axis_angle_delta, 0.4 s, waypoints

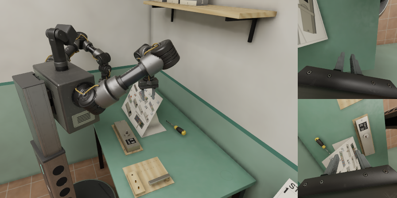R 439 -225 296, 0 0 -100, -89 45 0, 52. L 448 262 140, 0 0 -100, -77 64 0, 18. Base. Camera -293 -1013 874, 60 64 -48, 73 -68 1

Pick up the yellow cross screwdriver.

right position: 14.7 -7.1 0.0; rotation: -0.02 0.01 1.00 9.5
left position: 0.0 0.0 0.0
base: 0.0 0.0 0.0
